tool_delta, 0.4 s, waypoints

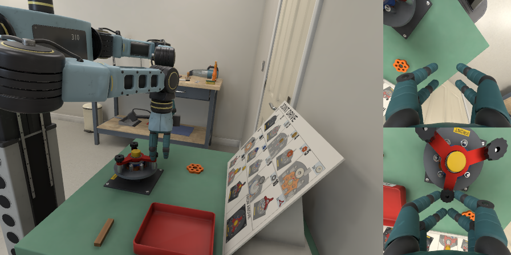R -69 306 588, 0 100 0, -7 0 100, 20, tips 18 -18 130, 19 19 131, -19 8 127, -19 -8 128. L -91 261 806, 0 100 0, -57 0 82, 33, tips 19 24 131, 19 -24 131, -19 -24 131, -19 24 131. Base. Camera 403, 3 34 94, 100 -9 0

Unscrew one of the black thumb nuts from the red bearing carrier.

R511517500500500373484t500514495i500478491m500489495r500511495 L500500500t500500500i500500500m500500500r500500500 B500500500
